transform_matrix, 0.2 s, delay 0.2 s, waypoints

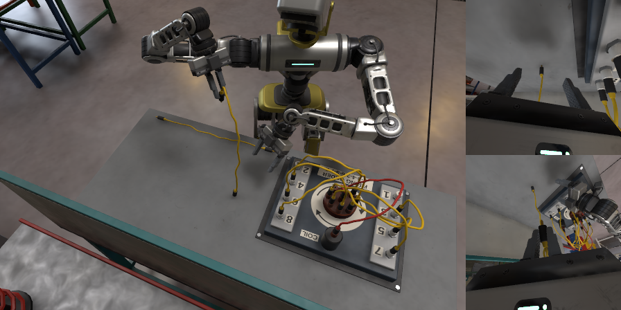R 307 -262 420, 40 28 -87, -58 82 0, 15. L 347 -126 131, 34 -45 -83, 80 60 0, 84. Base. Camera 985 -141 1033, -59 -9 -80, -7 100 -5
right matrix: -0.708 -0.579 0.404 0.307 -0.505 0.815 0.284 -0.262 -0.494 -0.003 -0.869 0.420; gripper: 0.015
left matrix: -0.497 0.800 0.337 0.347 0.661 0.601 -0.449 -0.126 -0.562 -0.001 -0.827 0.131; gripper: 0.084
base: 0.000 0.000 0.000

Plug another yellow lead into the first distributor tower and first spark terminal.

right matrix: -0.709 -0.584 0.396 0.303 -0.507 0.812 0.291 -0.255 -0.491 0.006 -0.871 0.415; gripper: 0.000
left matrix: -0.485 0.805 0.342 0.357 0.664 0.593 -0.456 -0.138 -0.570 0.006 -0.822 0.092
